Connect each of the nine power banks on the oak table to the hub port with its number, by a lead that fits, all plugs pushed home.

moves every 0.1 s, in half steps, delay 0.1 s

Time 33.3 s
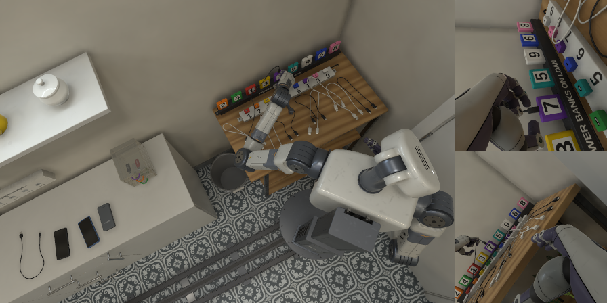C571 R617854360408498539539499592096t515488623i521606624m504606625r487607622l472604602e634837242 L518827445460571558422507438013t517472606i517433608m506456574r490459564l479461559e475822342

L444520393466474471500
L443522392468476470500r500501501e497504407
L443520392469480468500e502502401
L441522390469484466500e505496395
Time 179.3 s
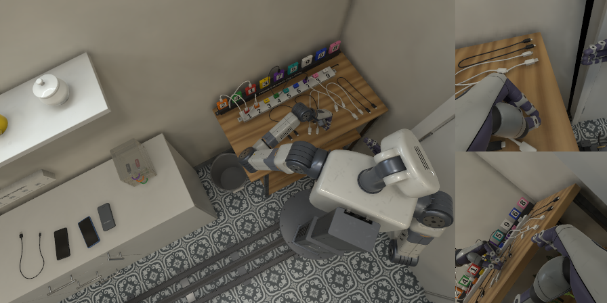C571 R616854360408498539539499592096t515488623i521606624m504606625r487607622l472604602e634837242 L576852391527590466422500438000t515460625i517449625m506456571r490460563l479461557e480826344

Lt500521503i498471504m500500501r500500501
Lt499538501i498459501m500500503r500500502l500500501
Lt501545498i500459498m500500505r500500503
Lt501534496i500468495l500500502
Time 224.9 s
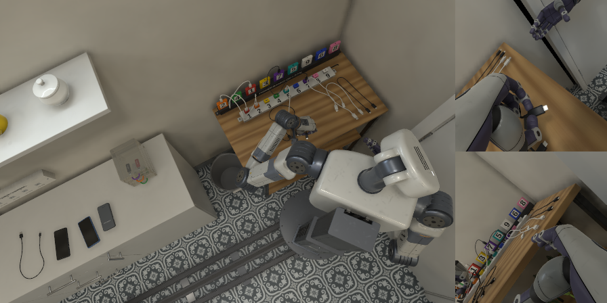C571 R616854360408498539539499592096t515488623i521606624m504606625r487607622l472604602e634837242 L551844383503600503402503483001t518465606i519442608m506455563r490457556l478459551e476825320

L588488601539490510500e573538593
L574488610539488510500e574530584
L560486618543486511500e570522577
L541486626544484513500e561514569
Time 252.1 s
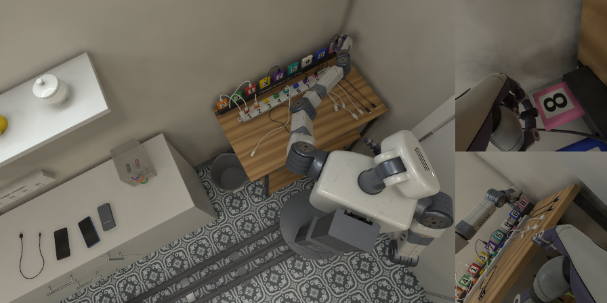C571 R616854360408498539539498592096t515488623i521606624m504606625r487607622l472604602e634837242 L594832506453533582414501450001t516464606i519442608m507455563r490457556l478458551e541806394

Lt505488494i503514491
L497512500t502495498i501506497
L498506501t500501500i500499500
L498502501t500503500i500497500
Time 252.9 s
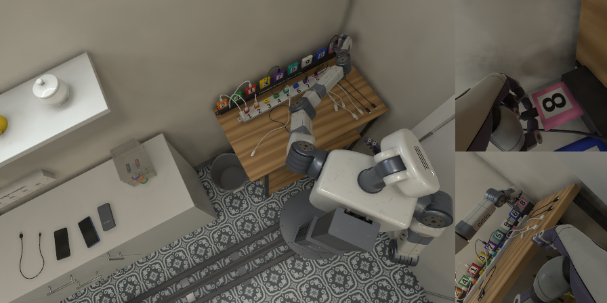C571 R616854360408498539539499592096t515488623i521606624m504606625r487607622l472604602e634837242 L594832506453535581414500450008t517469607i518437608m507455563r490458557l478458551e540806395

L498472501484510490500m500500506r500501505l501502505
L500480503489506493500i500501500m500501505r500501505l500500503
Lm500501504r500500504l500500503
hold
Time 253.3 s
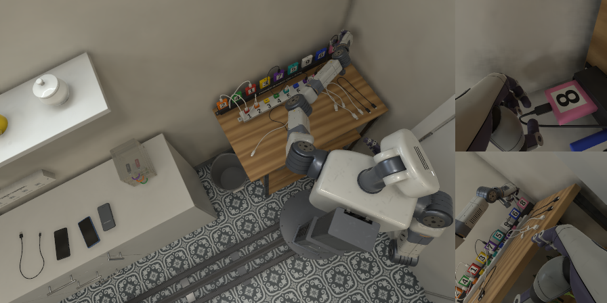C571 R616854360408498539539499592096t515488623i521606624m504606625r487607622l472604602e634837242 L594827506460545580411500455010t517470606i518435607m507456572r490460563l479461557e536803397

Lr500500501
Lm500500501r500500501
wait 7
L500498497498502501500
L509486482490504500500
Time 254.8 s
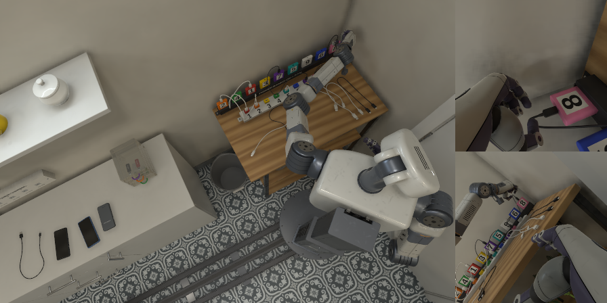C571 R616854360408498539539499592096t515488623i521606624m504606625r487607622l472604602e634837242 L596823499463554575409494459009t517470606i518436608m507457574r490460566l478461559e532801398

L441496399452478511500
L422506401452468511500
L416510401454466510500i500499500
L413510400454472504500
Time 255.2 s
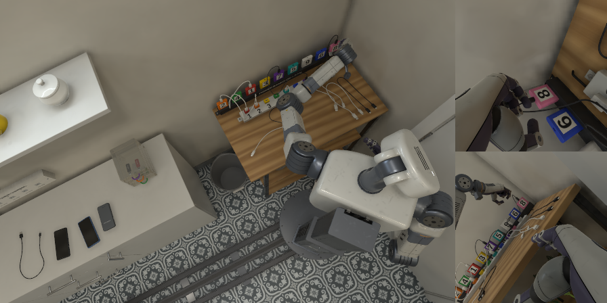C571 R616854360408498539539498592096t515488623i521606624m504606625r487607622l472604602e634837242 L586821479452571552415476454009t517470606i518436608m507456574r490460566l478461559e525801398

L413510400458484499500e432512483
L409510398461500490500
L406510394465516482500
L404510392468534477500
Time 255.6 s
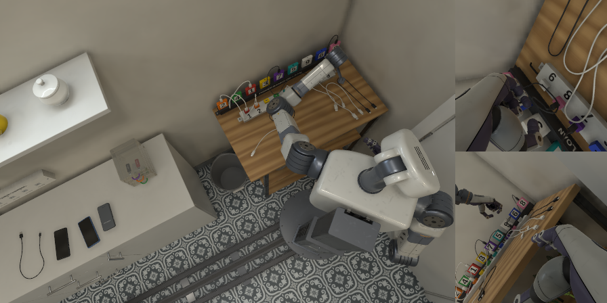C571 R617854360408498539539499592096t515488623i521606624m504606625r487607622l472604602e634837242 L569823458448582525419463454010t517470606i518435608m507456574r490460566l478461559e512804395

L406510394471548474500
L407510395471556474500
L408508397471558474500
L411508400471552480500e399478420
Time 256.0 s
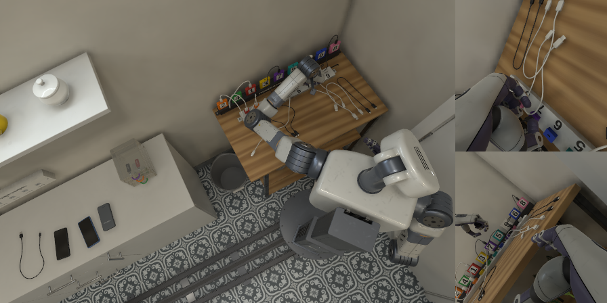C571 R616854360408498539539498592096t515488623i521606624m504606625r487607622l472604602e634837242 L552826437469593520405471487010t517470606i518435608m507456574r490460566l478461559e486806381

L417508405470540486500
L434508422474526493500
L450506442477514498500
L472504469
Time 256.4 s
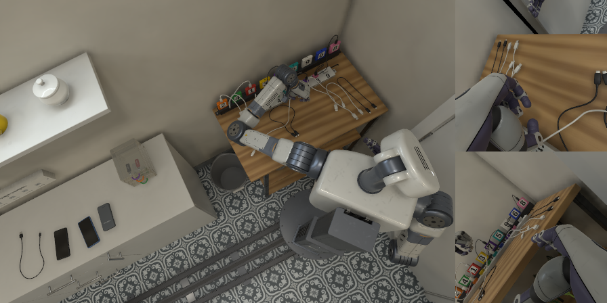C571 R616854360408498539539498592096t515488623i521606624m504606625r487607622l472604602e634837242 L538827420483598511403482518010t517470606i518435608m507456574r490460566l478461559e469801367

L487502487
L496502498498500501500
hold
hold
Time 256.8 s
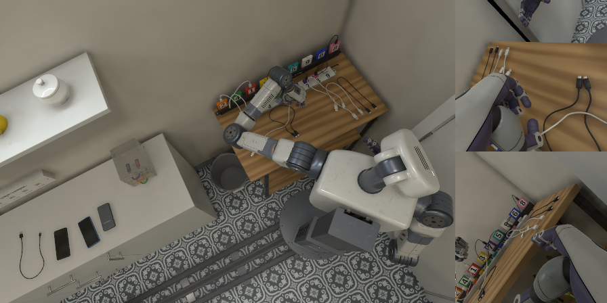C571 R616854360408498539539499592096t515488623i521606624m504606625r487607622l472604602e634837242 L533828414484599504404483523010t517470606i518435608m507456574r490460566l478461559e466800364

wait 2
R503500500 B499501500
R505500503 B498502500
R511500507 B496503500
R515500509 L500500500 B494504500
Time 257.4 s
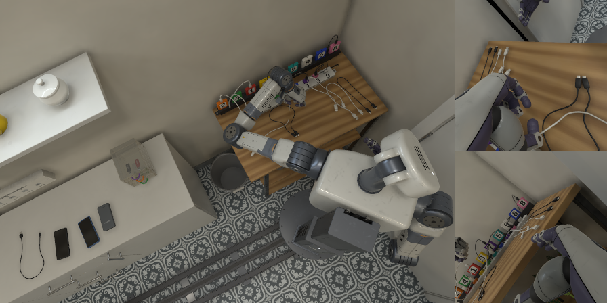C571 R616854360408498539539499592096t515488623i521606624m504606625r487607622l472604602e634837242 L532828414483599504404483523010t517470606i518435608m507456574r490460566l478461559e466800364

R520500509 B492506500
R522498511 B491508500
R523498512 B489509500
R527500514 L498500501 B488509500
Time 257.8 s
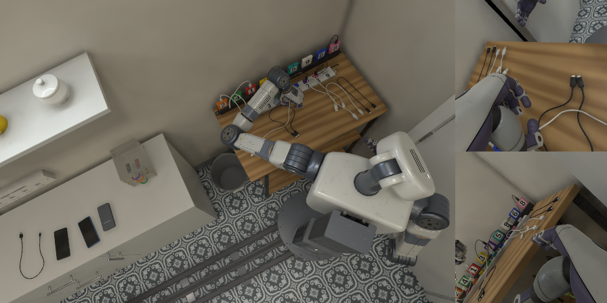C571 R617854360408498539539498592096t515488623i521606624m504606625r487607622l472604602e633838243 L529828412483599504404483523010t517470606i518435608m507456574r490460566l478461559e462800362

R530500514 B488509500
R533500515 B488510500
R532500517 B487510500
R530500517 B487510500
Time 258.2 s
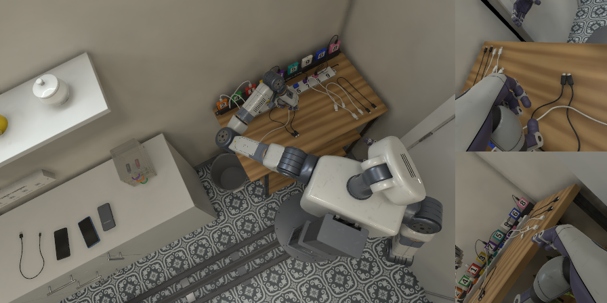C571 R617854360408498539539498592096t515488623i521606624m504606625r487607622l472604602e630838243 L523828409483599504404483523010t517470606i518435608m507456574r490460566l478461559e457800360

R527500514 B488510500
R529500513 B489509500
R526500513 B490508500
R523500512 B491507500
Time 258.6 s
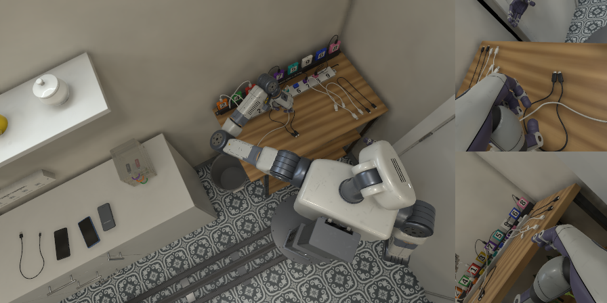C571 R616854360408498539539499592096t515488623i521606624m504606625r487607622l472604602e628839243 L517828406484599504404483523010t517470606i518435608m507456574r490460566l478461559e451800357

R518502509 B492506500
R513500507 B494504500
R509498505 B496503500
R507500502
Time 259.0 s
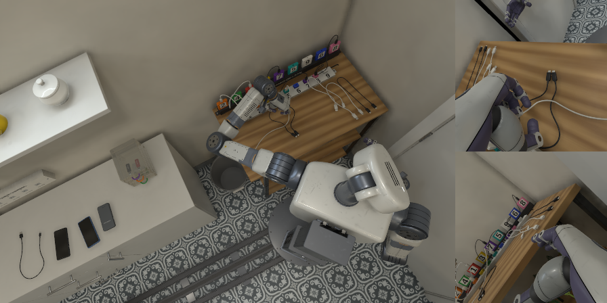C571 R616854360408498539539498592096t515488623i521606624m504606625r487607622l472604602e626840244 L514828404484599504404483523010t517470606i518435608m507456574r490460566l478461559e447800355

R504502502
hold
hold
hold
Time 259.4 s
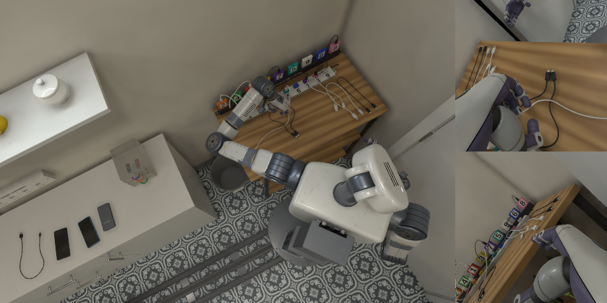C571 R617854360408498539539499592096t515488623i521606624m504606625r487607622l472604602e626840244 L513828404483599504404483523010t517470606i518435608m507456574r490460566l478461559e447800354

hold
L486506483493504501500
L469514466486506501500
L450524442477510501500
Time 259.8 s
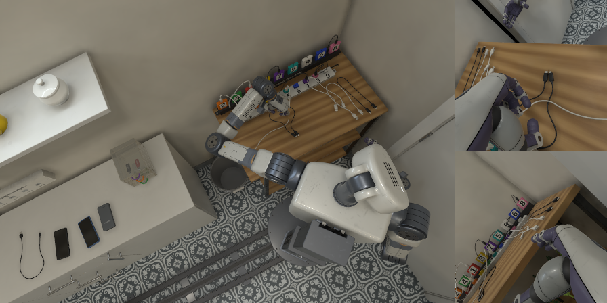C571 R617854360408498539539499592096t515488623i521606624m504606625r487607622l472604602e626840244 L512828402483599501405483525010t517470606i518435608m507456574r490460566l478461559e446800354

L438532427470514498500
L428536414464518501500e459472446
L424538413463518502500e455454451
L426542416463518502500e459448456
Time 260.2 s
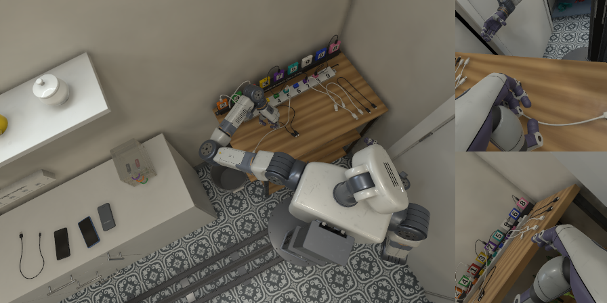C571 R617854360408498539539498592096t515488623i521606624m504606625r487607622l472604602e626840244 L499835387482597483408490537010t517470606i518435608m507456574r490460566l478461559e440797344

L433550421466516499500e468454464
L444566432472514500500e481474474
L458578449480510501500e493496485
L476574471488506502500
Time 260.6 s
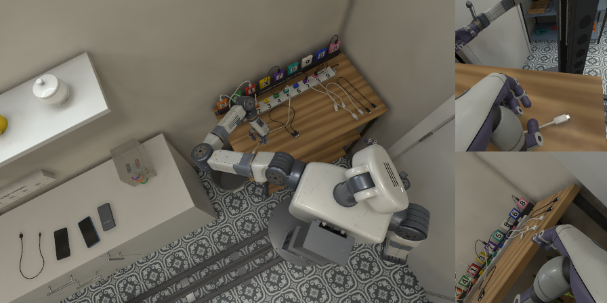C571 R617854360408498539539498592096t515488623i521606624m504606625r487607622l472604602e626840244 L487845371480592465412499548010t517470606i518435608m507456574r490460566l478461559e433789337

L488560489
L499532498498500501500
L500514500
L501500502500500500500
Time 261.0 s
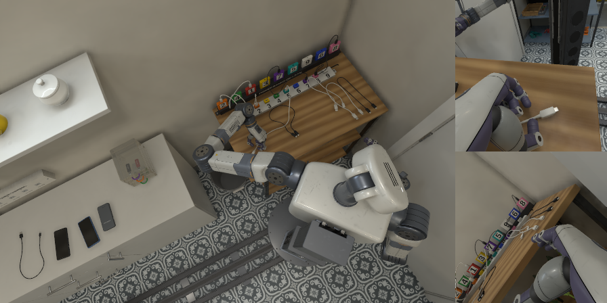C571 R617854360408498539539499592096t515488623i521606624m504606625r487607622l472604602e626840244 L484855369479590462413500549010t517470606i518435608m507456574r490460566l478461559e434791336

L500500500
hold
L494506489
L487514472
L485524466
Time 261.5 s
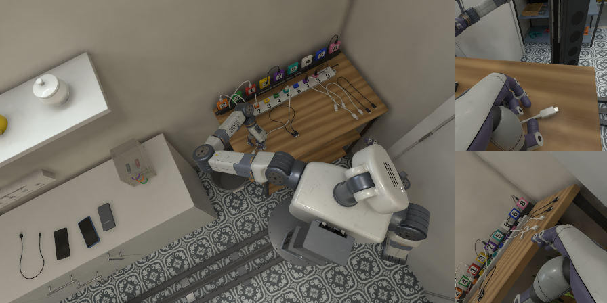C571 R617854360408498539539499592096t515488623i521606624m504606625r487607622l472604602e626840244 L484856368479590462413500549010t517470606i518435608m507456574r490460566l478461559e434791336

L490532475
L495528491
L499516498
Lt500501501
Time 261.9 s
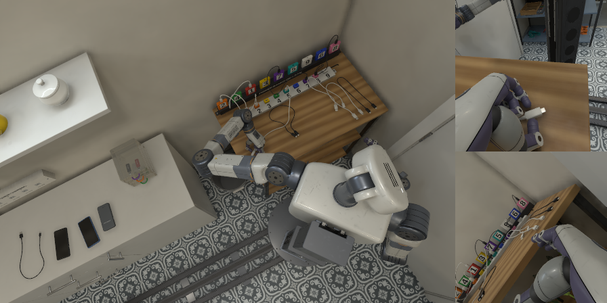C571 R617854360408498539539498592096t515488623i521606624m504606625r487607622l472604602e626840244 L482861363479590462413500549009t517470606i518435607m507456574r490460566l478461559e433792332

hold
hold
Lt500496501i500504501
hold
Li500504501
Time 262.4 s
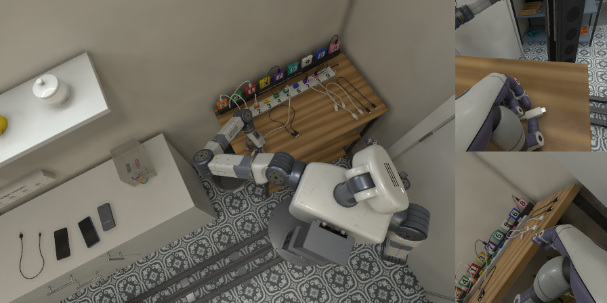C571 R617854360408498539539498592096t515488623i521606624m504606625r487607622l472604602e626840244 L482861363479590462413500549008t518469606i518436607m507456574r490460566l478461559e433793332

Li500504500
Lt499498500i500505500
Lt499502500
Li500500501
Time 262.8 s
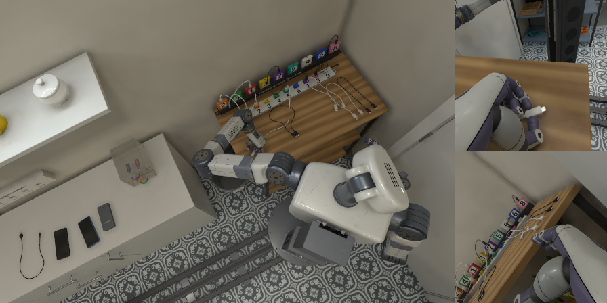C571 R617854360408498539539498592096t515488623i521606624m504606625r487607622l472604602e626840244 L482861363479590462413500549003t519466606i518441607m507456574r490460566l478461559e433793332

Lt499499499i500501499m500500499r500500499
Lt500495498i501503498m500500497r500500497l501500498
Lt500493498i501505498
Lm500500497r500500497l501499497
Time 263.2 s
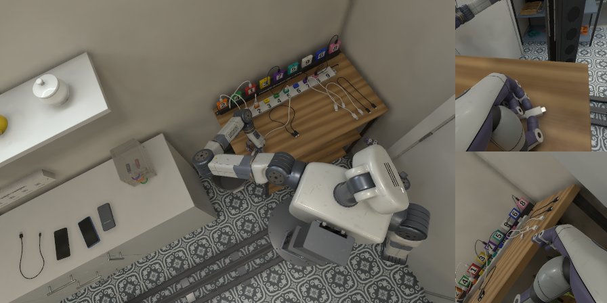C571 R617854360408498539539498592096t515488623i521606624m504606625r487607622l472604602e626840244 L482861363479590462413500549002t519466605i519441606m507456572r490460564l479461558e433793332

Lt500494498i501506498m500500497r500500497
L498492501m500500497l500500498
L500470503503498500500m500500497r500500497l500500498
L508446516511494501500t500495498i501506498m500500497l500500498
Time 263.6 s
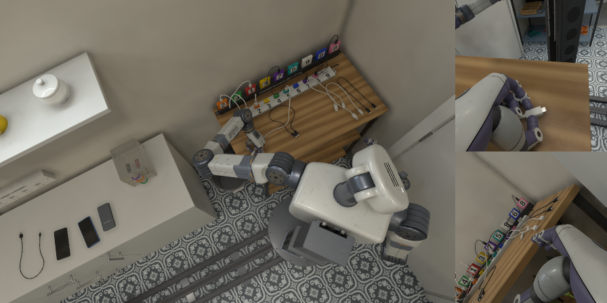C571 R617854360408498539539499592096t515488623i521606624m504606625r487607622l472604602e626840244 L482860363479590462413500549002t519466605i519441607m507456569r490460561l479460555e433792332

L520428538527486501500t500497499i500504499m500500497r500499497l500499498
L535426562538480502500t500498500i500503499m500500497l500499498
L543438578542478501500m500499498
L552450592544478503500r500499499
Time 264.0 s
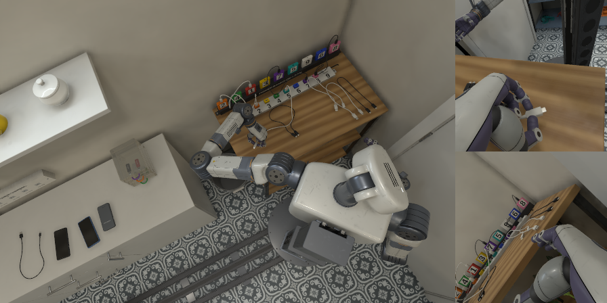C571 R617854360408498539539498592096t515488623i521606624m504606625r487607622l472604602e626840244 L487847373481596478408491539002t518466606i518442608m507456565r490459558l478459553e432790329

L557462598542478501500r500498499
L559466601542478501500t500496498i501504498e506480552
L561470603544480500500t500495498m500500499r500499499l500499499
L562470602545480502500t500494497i501505497
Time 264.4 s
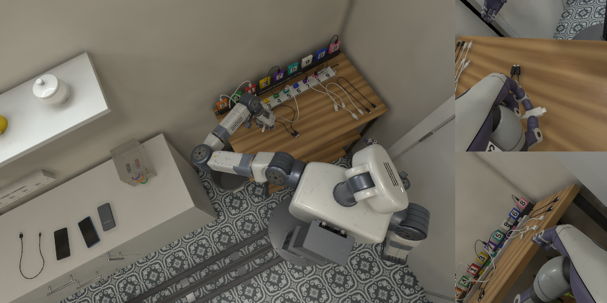C571 R617854360408498539539499592096t515488623i521606624m504606625r487607622l472604602e626840244 L498839393481598503404480521003t518466606i519442608m507455564r490457557l478459552e433789336

L563472603545478502500i501506496r499499499
L562472602542478501500t501493497i501507496l500500499e519470567
L556474594540480501500m500500499e527502555
L553476591538482500500i501508496r500500499e539546545
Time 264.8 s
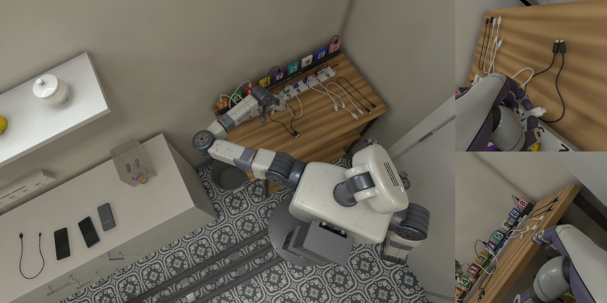C571 R617854360408498539539499592096t515488623i521606624m504606625r487607622l472604602e626840244 L510833413477593528403476500002t518466606i518442608m507455563r490457556l478458551e435781349

L557476595540482501500e555576545
L561476600542480501500e572588550
L565474605544478503500e583584551
L565474605544478503500e589574549
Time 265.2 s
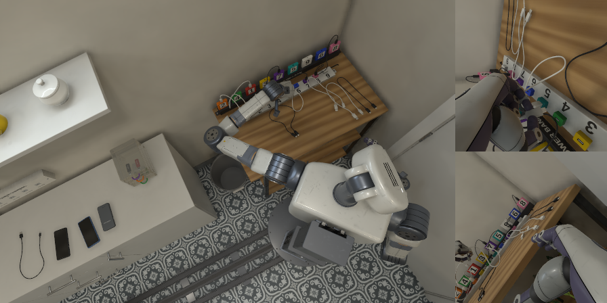C571 R617854360408498539539498592096t515488623i521606624m504606625r487607622l472604602e626840244 L521828433471583548404478481002t518466606i518442608m507455563r490457556l478458551e445793358

L566472606545478502500e596566548
L563476606545478502500
L560480606544478503500
L553488604547478503500
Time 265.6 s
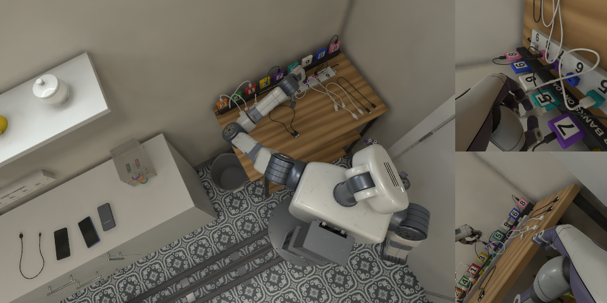C571 R617854360408498539539499592096t515488623i521606624m504606625r487607622l472604602e626840244 L533822455462565565409485461002t518466606i518442608m507455563r490457556l478458551e464807368

L534508596547478503500
L513528585547478503500
L495538563539482504500
L489538540528488503500
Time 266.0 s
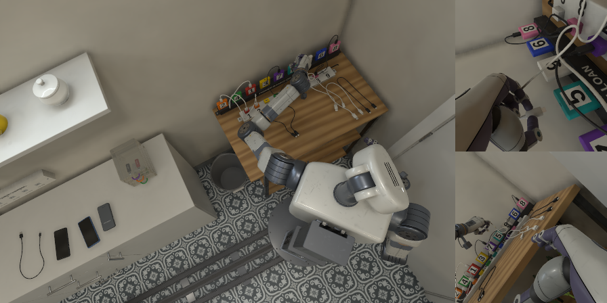C571 R617854360408498539539499592096t515488623i521606624m504606625r487607622l472604602e626840244 L538822473450544575416499445002t518466606i518442608m507455563r490457556l478458551e481815372

L490526519515494503500
L495512507t500493497i501507497
Lt500496498i501504498
Lt500497499m500500501r500500501l501500501
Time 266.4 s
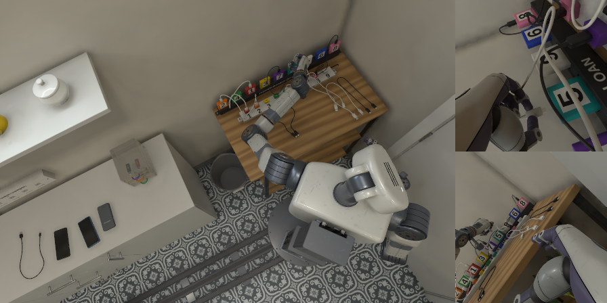C571 R617854360408498539539499592096t515488623i521606624m504606625r487607622l472604602e626840244 L536826477446536577419503442002t518465606i518442608m507455563r490457556l478458551e485819369

Lm500500502
hold
L500502500t500496499r500501501l500501501
L500506500499508496500
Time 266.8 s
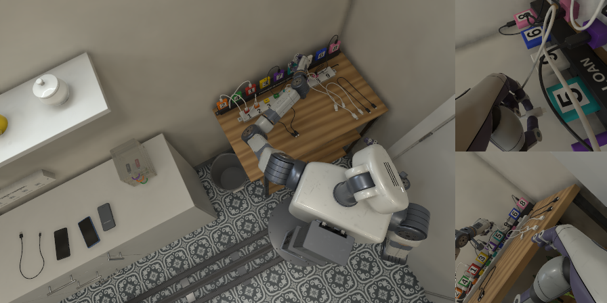C571 R617854360408498539539499592096t515488623i521606624m504606625r487607622l472604602e626840244 L536826477446536577419503442002t518466606i519442608m507455564r490457557l478458552e485819369

L498510501499516493500
L497512503498520491500
L497512503498518491500
L500506500498512494500
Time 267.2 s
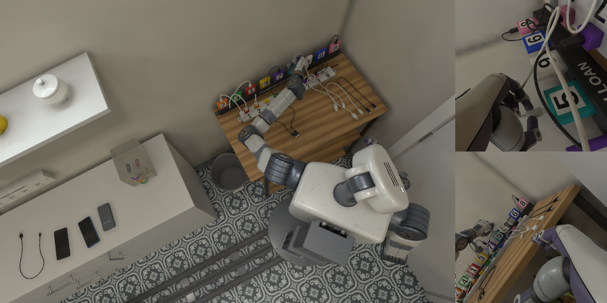C571 R617854360408498539539498592096t515488623i521606624m504606625r487607622l472604602e626840244 L537828478456539581413506450002t518466606i519442608m507455565r490458558l478459552e481818369

L500502500
hold
hold
hold
L500502500502494499500t501495498i501505498
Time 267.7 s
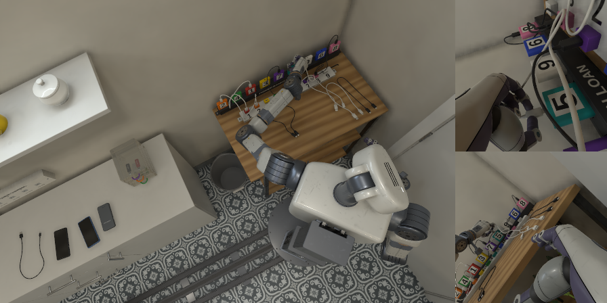C571 R617854360408498539539499592096t515488623i521606624m504606625r487607622l472604602e626840244 L537829478460540582412507453002t518466606i519442608m507455565r490458558l478459552e478817368

L502502499502490496500i501506497m500500499r500499499l501499499
L502506499
L500506500
L500508500
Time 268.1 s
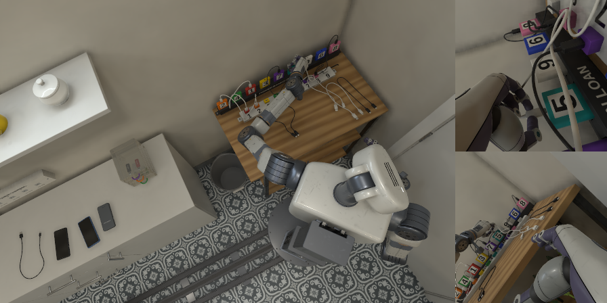C571 R617854360408498539539499592096t515488623i521606624m504606625r487607622l472604602e626840244 L537829477457540581414509450002t518466606i519442608m507455564r490457557l478458551e480819368

L500510500
L500510500t501493497i501507496m500500499r500500499
Lt501492496i501508495
Lt502491496i502509495
